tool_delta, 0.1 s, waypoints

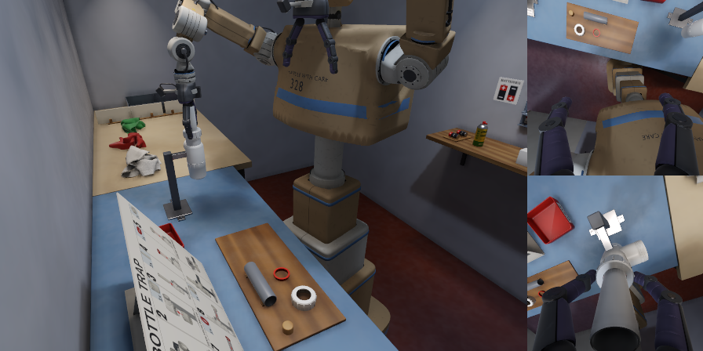R -232 333 962, 0 100 0, 0 0 100, 49, tips 0 -33 146, 0 32 146. L 101 121 792, 0 100 0, -64 0 77, 126, tips 0 75 146, 0 -74 147. Base. Camera 592, -1 46 89, 100 3 0

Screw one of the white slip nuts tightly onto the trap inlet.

R500500500500500536486t500521495i500470490 L500499500500500500500 B500499500
